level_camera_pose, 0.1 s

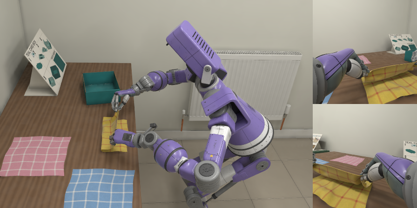R -152 969 1445, -31 76 -58, -90 -43 -8, 0, tips 15 42 125, 23 49 125, 6 50 127, -12 47 122. L -130 970 1208, -40 72 57, 90 43 8, 0, tips 12 -44 124, 22 -47 125, 4 -49 125, -13 -47 122. Base. Camera 1051, 3 54 84, 100 -6 0
R462742611469576442410457492000t500500500i500500500m500500500r500500500 L467743552460572557590543508000t500500500i500500500m500500500r500500500 B500500500

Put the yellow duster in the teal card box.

R465745611463574444413451492000t504536482i495480490m499487493 L470745552455570555587549508000t506469483i496518491m502510495r500499500
